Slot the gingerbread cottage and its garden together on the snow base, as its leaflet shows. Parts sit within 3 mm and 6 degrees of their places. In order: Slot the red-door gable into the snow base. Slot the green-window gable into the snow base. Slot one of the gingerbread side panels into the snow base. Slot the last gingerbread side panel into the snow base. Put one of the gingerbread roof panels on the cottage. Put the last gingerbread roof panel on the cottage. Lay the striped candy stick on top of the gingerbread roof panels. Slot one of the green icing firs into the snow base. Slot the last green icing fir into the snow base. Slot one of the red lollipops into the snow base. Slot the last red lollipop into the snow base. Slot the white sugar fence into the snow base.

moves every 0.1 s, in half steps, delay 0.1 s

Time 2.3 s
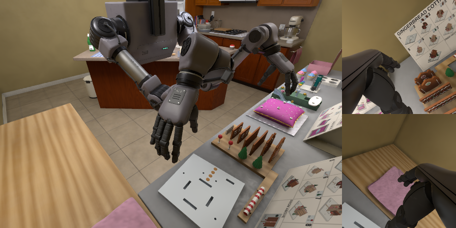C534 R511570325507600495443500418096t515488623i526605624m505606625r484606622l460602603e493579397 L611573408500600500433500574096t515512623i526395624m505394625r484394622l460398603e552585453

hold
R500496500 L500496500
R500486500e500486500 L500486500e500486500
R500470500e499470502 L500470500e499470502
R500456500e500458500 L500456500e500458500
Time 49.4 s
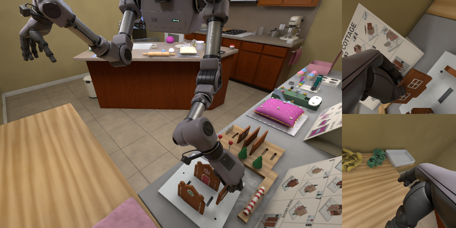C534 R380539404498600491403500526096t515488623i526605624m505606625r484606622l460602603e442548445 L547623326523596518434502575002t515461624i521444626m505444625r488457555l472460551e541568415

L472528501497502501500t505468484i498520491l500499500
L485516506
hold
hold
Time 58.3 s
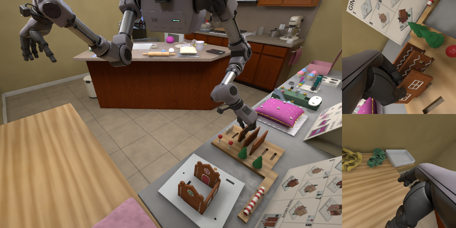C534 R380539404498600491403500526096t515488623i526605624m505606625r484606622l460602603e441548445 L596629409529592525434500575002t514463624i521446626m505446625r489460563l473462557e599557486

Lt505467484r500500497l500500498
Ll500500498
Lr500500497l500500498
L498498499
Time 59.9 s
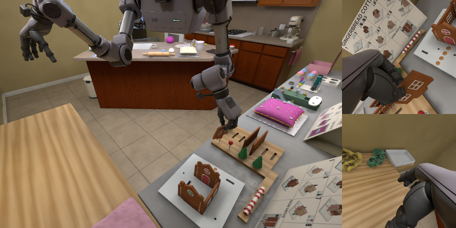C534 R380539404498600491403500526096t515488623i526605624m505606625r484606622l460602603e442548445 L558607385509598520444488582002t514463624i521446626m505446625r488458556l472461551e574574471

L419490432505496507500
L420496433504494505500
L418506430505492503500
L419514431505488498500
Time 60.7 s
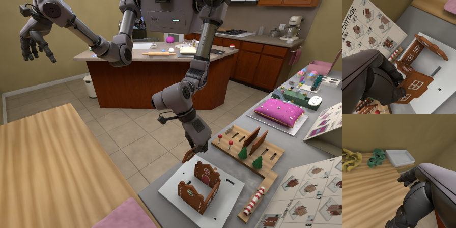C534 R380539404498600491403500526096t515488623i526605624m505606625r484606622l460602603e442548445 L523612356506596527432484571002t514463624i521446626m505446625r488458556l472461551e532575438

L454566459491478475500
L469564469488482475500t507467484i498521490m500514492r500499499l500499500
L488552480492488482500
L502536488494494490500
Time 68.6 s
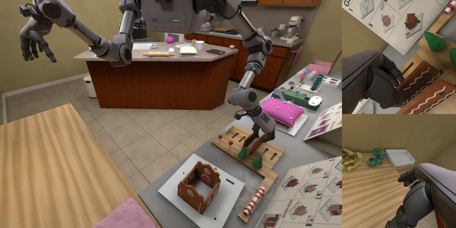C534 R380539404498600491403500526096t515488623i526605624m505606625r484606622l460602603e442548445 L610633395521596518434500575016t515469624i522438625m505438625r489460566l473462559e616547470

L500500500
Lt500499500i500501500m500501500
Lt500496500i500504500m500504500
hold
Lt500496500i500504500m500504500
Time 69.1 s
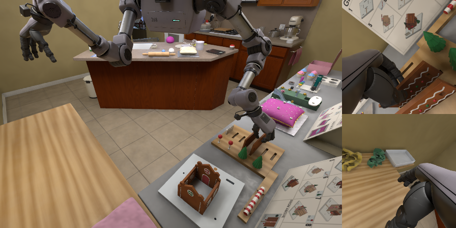C534 R380539404498600491403500526096t515488623i526605624m505606625r484606622l460602603e442548445 L610633395521596518434500575012t515467624i522440625m505440625r489460566l473462559e615547470

Lt500496500i500504500m500504500
Li500504500m500504500
Lt500496500i500505500m500505500
Lt500495498i500502499m500502499
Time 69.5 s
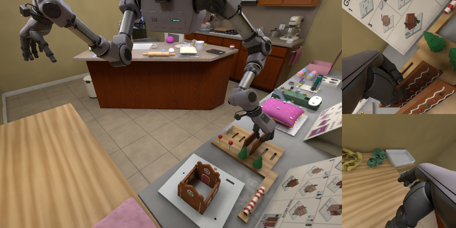C534 R380539404498600491403500526096t515488623i526605624m505606625r484606622l460602603e442548445 L610633395521596518434500575005t515464624i521444625m505444625r489460566l473462559e615547470

Lt502482493i499508497m500507496r500500498l500500498
Lt504470485i499513493m500512492r500500497
L500498500t505468483i499517492m500515491l500500497
L500490500r500500497
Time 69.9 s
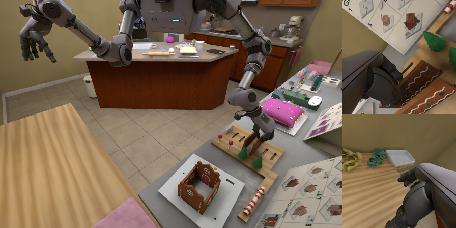C534 R380539404498600491403500526096t515488623i526605624m505606625r484606622l460602603e441548445 L610633395521596518434500575001t515461623i521445625m505445625r489460564l473462558e615547470

L500482500t504469485m500515492r500500497l500500498
L501472498l500500498
L501466498r500500497l500500498
L500476500
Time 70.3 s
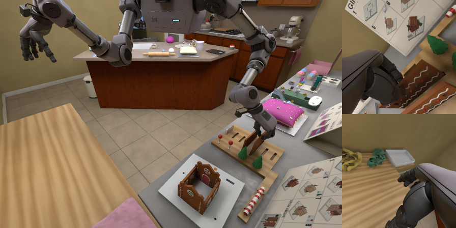C534 R380539404498600491403500526096t515488623i526605624m505606625r484606622l460602603e441548445 L610629395521596518434500575001t515461623i521445625m505445625r489460561l473462555e618544469

Lr500499497l500499498
hold
hold
L499480490504496497500t505470484r500499498l500499498
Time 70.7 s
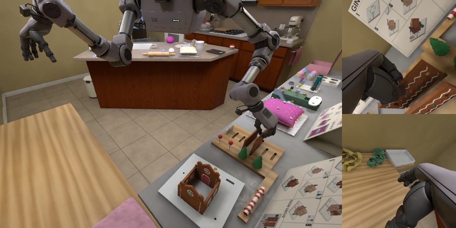C534 R380539404498600491403500526096t515488623i526605624m505606625r484606622l460602603e441548445 L610627395521596518434500575001t515460623i521445625m505445625r488459557l473461553e621541467

L491460479506490497500
L475444459508488498500
L456434446510486499500
L439434441508490507500
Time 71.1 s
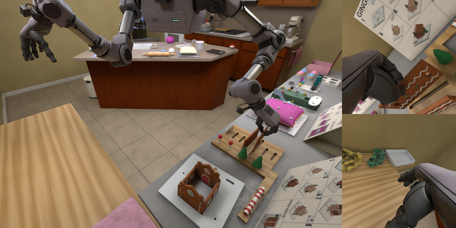C534 R380539404498600491403500526096t515488623i526605624m505606625r484606622l460602603e442548445 L606618389521595524429498570001t515460623i521444625m505445625r488458556l472460551e623539460

L427442442504494514500
L419450444501498519500
L411460446500500525500
L412470449498502529500
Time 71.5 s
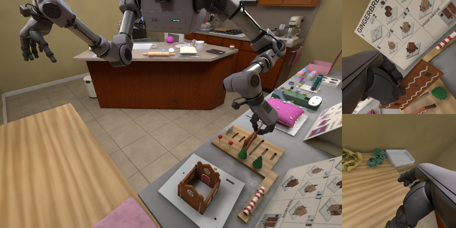C534 R380539404498600491403500526096t515488623i526605624m505606625r484606622l460602603e442548445 L589606377509596526427488567001t515460623i521444625m505445625r488458556l472460551e618545447

L409476450497506530500
L405482452499506531500
L405488452499506531500
L403496451501508532500
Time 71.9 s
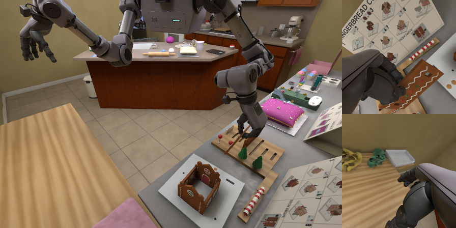C534 R380539404498600491403500526096t515488623i526605624m505606625r484606622l460602603e442548445 L568601366487596526434473570001t515460623i521444625m505445625r488458556l472460551e606556441

L405502452503508531500
L405508452506506531500
L404514450510506528500
L405524448516506525500
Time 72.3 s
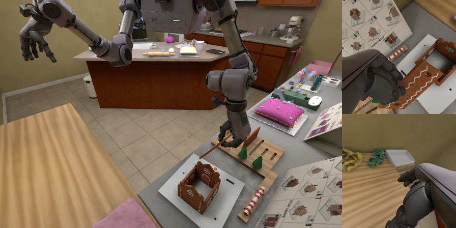C534 R380539404498600491403500526096t515488623i526605624m505606625r484606622l460602603e442548445 L546602356467589531446456571001t515460623i521444625m505445625r488458556l472460551e587567433

L407530444522506521500
L422536446530504512500
L440540451533502502500
L457538458534502496500
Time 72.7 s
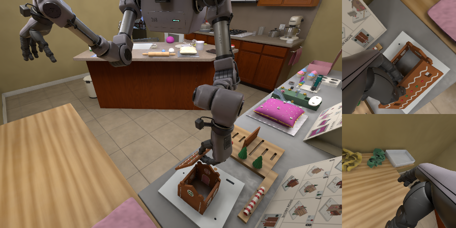C534 R380539404498600491403500526096t515488623i526605624m505606625r484606622l460602603e442548445 L527608345458577549455436562001t515460623i521444625m505445625r488458556l472460551e562569418

L473536467533502491500
L492534473525500491500
L506530481516500493500
L509520491507500495500
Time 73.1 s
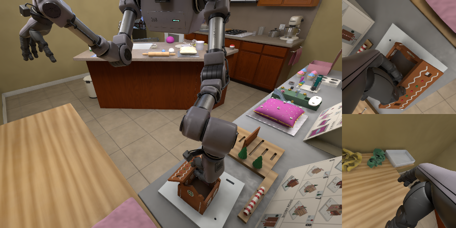C534 R380539404498600491403500526096t515488623i526605624m505606625r484606622l460602603e442548445 L523615339462565565453425547001t515460623i521444625m505445625r488458556l472460551e544559402

Lt505471485i499518492m500516491r500499500
hold
hold
L503502499498500499500
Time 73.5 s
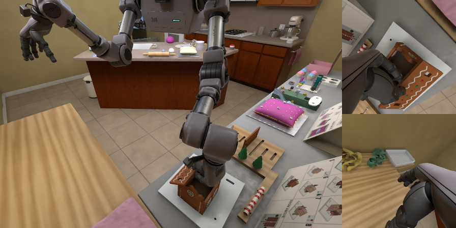C534 R380539404498600491403500526096t515488623i526605624m505606625r484606622l460602603e442548445 L523617338463565567452425546001t515460623i521444625m505445625r488457556l472460551e542556398

L503504499497500501500
L503504499
L504506497
L505506496
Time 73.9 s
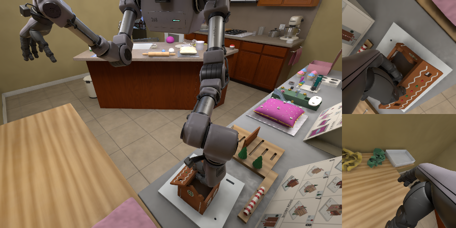C534 R380539404498600491403500526096t515488623i526605624m505606625r484606622l460602603e441548445 L524618338463566566452426547001t515460623i521444625m505445625r488457556l472460551e543557399

L505506496
L504504497
hold
hold
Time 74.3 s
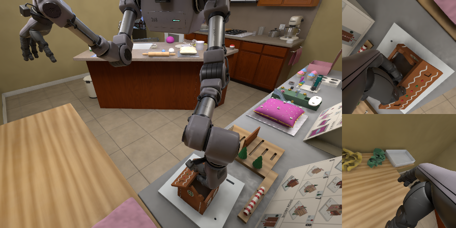C534 R380539404498600491403500526096t515488623i526605624m505606625r484606622l460602603e441548445 L525619338463566566452426547001t515460623i521444625m505445625r488457556l472460551e543556398

L502504496499502502500
L505508496
L505508496499502502500
L504506497t504477490i499514494m500512494
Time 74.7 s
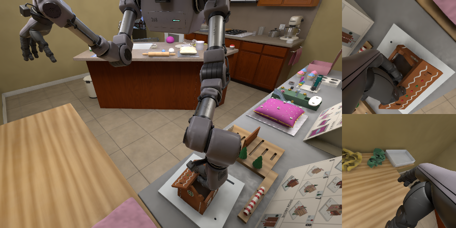C534 R380539404498600491403500526096t515488623i526605624m505606625r484606622l460602603e442548445 L525620337463565566453426547001t515460623i521444625m505445625r488457556l472460551e543555398

Lt501492497i500505498m500504498
Lt500501500i500499500m500499500
hold
Li500499500m500499500
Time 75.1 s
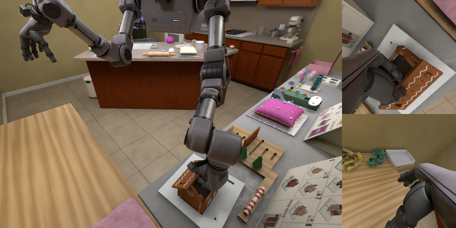C534 R380539404498600491403500526096t515488623i526605624m505606625r484606622l460602603e442548445 L526621337463566566454426548004t515463624i521443625m505444625r488457556l472460551e543555397

Lt500500499i500499500m500499500
Lt500502500i500497500m500497500
Lt500505500i500495500m500495500r500501503l500501502
Lt500506500r500501505l500501504
Lt500504500r500501505l500501504
Lr500501506l500501505
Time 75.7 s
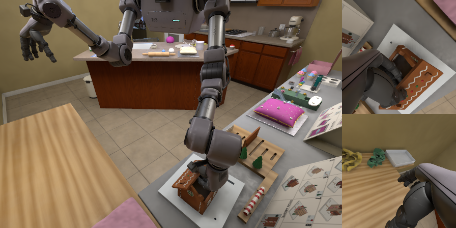C534 R380539404498600491403500526096t515488623i526605624m505606625r484606622l460602603e442548445 L526621337463566566453426548013t515467624i522438625m505439625r488458558l473461553e543555397

Lt500500501r500501505l500501504
Lr500501504l500501504
hold
Lr500501501
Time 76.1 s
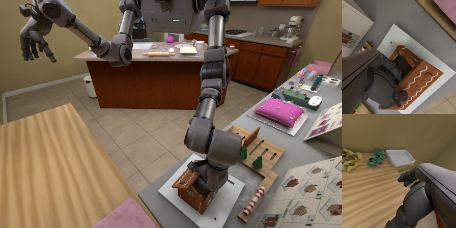C534 R380539404498600491403500526096t515488623i526605624m505606625r484606622l460602603e441548445 L526621337463566566453426548016t515469624i522438625m505438625r489459565l473462559e543555397

L504498497
L513486489
L523474483499504502500
L533470486496516507500
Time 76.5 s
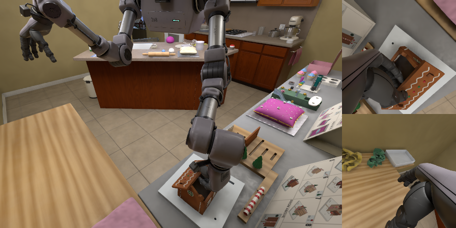C534 R380539404498600491403500526096t515488623i526605624m505606625r484606622l460602603e441548445 L528619335463566566454426548016t515469624i522438625m505438625r489460566l473462559e543554396

L537474500493526512500
L540480511492532514500
L537486516494534515500
L534490517494534515500
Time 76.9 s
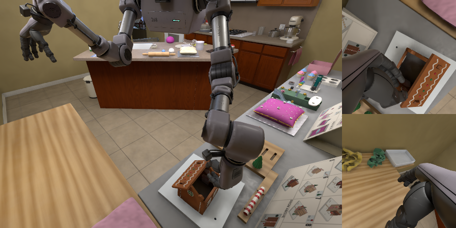C534 R380539404498600491403500526096t515488623i526605624m505606625r484606622l460602603e441548445 L536614336471566569471425559016t515469624i522438625m505438625r489460566l473462559e551556398

L535492519493534517500
L534496521493532517500
L534498521493532517500
L532500520494532515500
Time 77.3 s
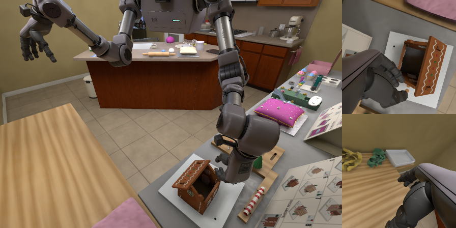C534 R380539404498600491403500526096t515488623i526605624m505606625r484606622l460602603e441548445 L544612340481567572496426568016t515469624i522438625m505438625r489460566l473462559e562559402

L533500523496532516500
L532502525495534518500
L532502525493534517500
L529504525493532517500
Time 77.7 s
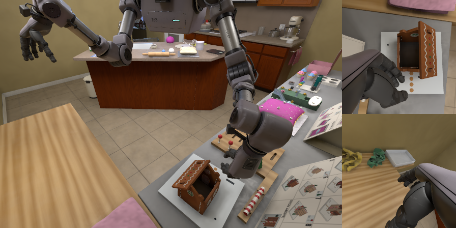C534 R380539404498600491403500526096t515488623i526605624m505606625r484606622l460602603e441548445 L551613345492569572522431568016t515469624i522438625m505438625r489460566l473462559e572559406

L531506526493532517500
L530506528494532515500
L530506528496532516500
L530508528496532516500
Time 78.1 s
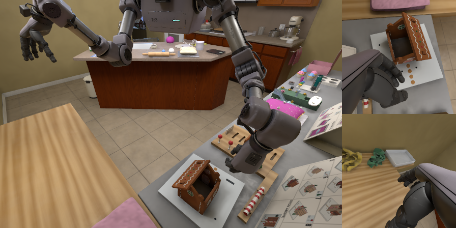C534 R380539404498600491403500526096t515488623i526605624m505606625r484606622l460602603e441548445 L558614351501572570547438563016t515469624i522438625m505438625r489460566l473462559e582558411

L530508528493532517500
L529510530493532517500
L529510530494532515500
L529508530494534515500
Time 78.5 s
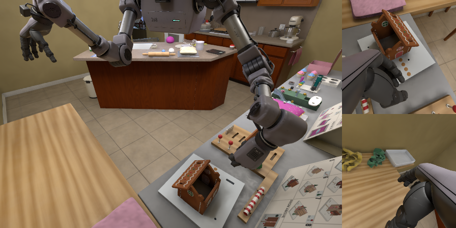C534 R380539404498600491403500526096t515488623i526605624m505606625r484606622l460602603e441548445 L565616357509576565568448551016t515469624i522438625m505438625r489460566l473462559e591556415

L527508531494532515500
L528510532494532515500
L530510533494534515500
L530508533494534515500
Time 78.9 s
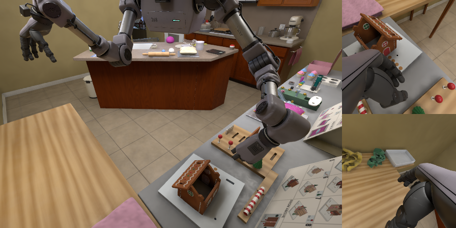C534 R380539404498600491403500526096t515488623i526605624m505606625r484606622l460602603e441548445 L571618363516580558585459534016t515469624i522438625m505438625r489460566l473462559e598553419

L529508534494532515500
L529510534494532515500
L529508534494532515500
L528508536492532514500
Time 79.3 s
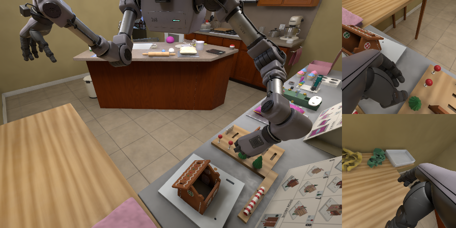C534 R380539404498600491403500526096t515488623i526605624m505606625r484606622l460602603e441548445 L578620371520585549595470513016t515469624i522438625m505438625r489460566l473462559e605549422

L530506537492532514500
L530506537494534515500
L530506537494534515500
L531506540492532514500
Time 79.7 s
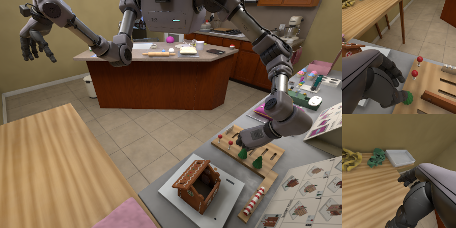C534 R380539404498600491403500526096t515488623i526605624m505606625r484606622l460602603e441548445 L584622378522590538598481489016t515469624i522438625m505438625r489460566l473462559e612544426

L532504541492534514500
L531502540492534514500
L529502539492532514500
L531502542492534514500
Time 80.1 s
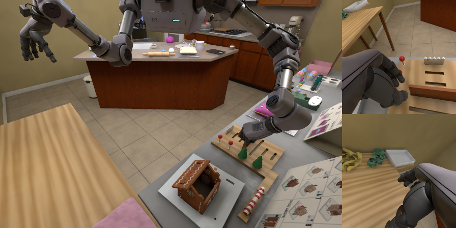C534 R380539404498600491403500526096t515488623i526605624m505606625r484606622l460602603e441548445 L591623386520594527593490466016t515469624i522438625m505438625r489460566l473462559e619537429

L531500542492532514500
L530498541492532514500
L531498540491534513500
L531496540491534513500
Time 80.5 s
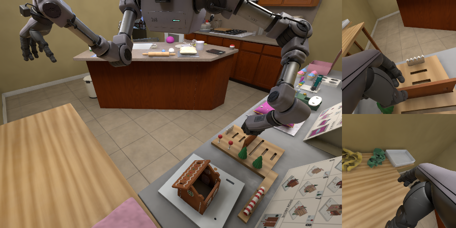C534 R380539404498600491403500526096t515488623i526605624m505606625r484606622l460602603e441548445 L598623395516597516582496444016t515469624i522438625m505438625r489460566l473462559e625526429

L529496539492532514500
L522504530493526512500
L514512519495518509500
L506510510497510505500
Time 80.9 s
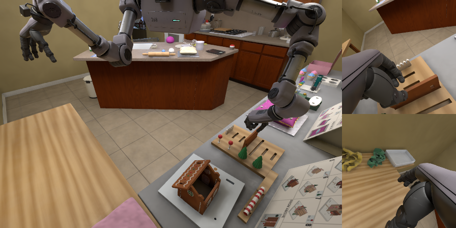C534 R380539404498600491403500526096t515488623i526605624m505606625r484606622l460602603e441548445 L603624402509599507569499427016t515469624i522438625m505438625r489460566l473462559e628513426

hold
hold
hold
L502510501501500498500
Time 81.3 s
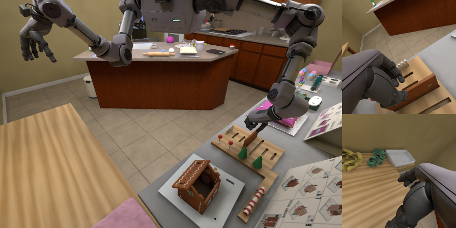C534 R380539404498600491403500526096t515488623i526605624m505606625r484606622l460602603e441548445 L603625403508600506567499425016t515469624i522438625m505438625r489460566l473462559e628514427

L502520501
L499526502
L498526499
L498522499
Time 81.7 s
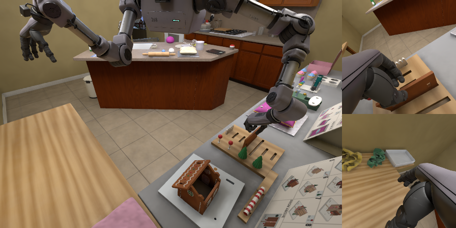C534 R380539404498600491403500526096t515488623i526605624m505606625r484606622l460602603e442548445 L603629403508599507567499425016t515469624i522438625m505438625r489460566l473462559e627522432

L500518500
L500510500500500500500
hold
L500500500
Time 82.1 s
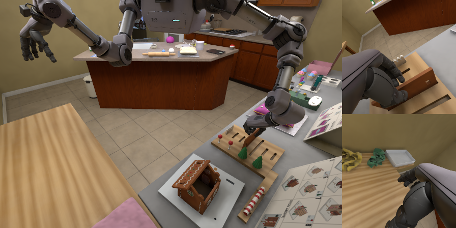C534 R380539404498600491403500526096t515488623i526605624m505606625r484606622l460602603e442548445 L603632403508599507566500425016t515469624i522438625m505438625r489460566l473462559e625529435

Lt500498500i500502500m500501500
Lt500495500i500505500m500504500
Lt500495500
Lt500495500i500505500m500504500
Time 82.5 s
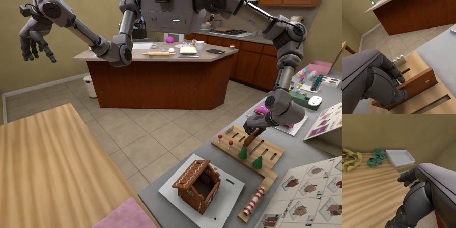C534 R380539404498600491403500526096t515488623i526605624m505606625r484606622l460602603e442548445 L603632403508599507567499425010t515466625i522440625m505440625r489460566l473462559e625529435

Lt500495500i500505500m500505500
Lt500495500i500505500
L500498500t500499500i500501500m500501500
L500492500t502486495i500506497m500505497r500500499l500500499
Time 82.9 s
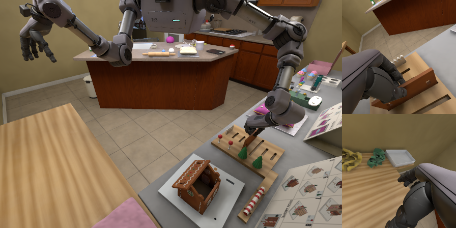C534 R380539404498600491403500526096t515488623i526605624m505606625r484606622l460602603e442548445 L603632403508599507567499425004t515463625i521444626m505444626r489460566l473462559e625529435

L500484500t503473487i499512494m500511493r500500497l500500497
L501472498t505465482i499518492m500515491
L501466498t505467483r500500497
L500476500m500516491r500500497l500500498
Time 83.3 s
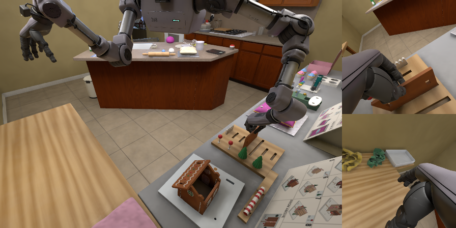C534 R380539404498600491403500526096t515488623i526605624m505606625r484606622l460602603e441548445 L603627402508599506567499425001t515460624i521444625m505444625r489460563l473462557e627522432

Li498519491l500500498
Lr500500497l500500498
Lr500499497l500500498
L501498498501498498500
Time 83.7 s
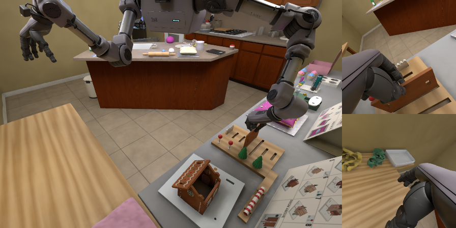C534 R380539404498600491403500526096t515488623i526605624m505606625r484606622l460602603e441548445 L603625403508599507567499425001t515460624i521445625m505445625r489460560l473462555e628516428

L499490493505490491500m500515492r500499498l500499498
L497482485507482483500
L497480476508476477500
L496482470509474475500r500499499l500499499
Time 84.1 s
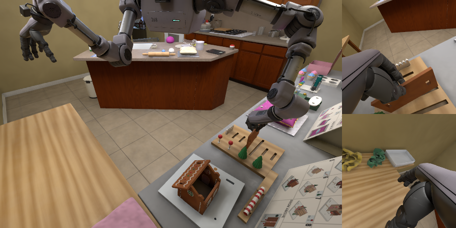C534 R380539404498600491403500526096t515488623i526605624m505606625r484606622l460602603e441548445 L603623400516598511573496432001t515460624i521445625m505445625r488459557l473462553e628515427

L494484469510472478500
L493484467507470479500
L494484465506468481500r500499499l500499499
L492484464504468480500
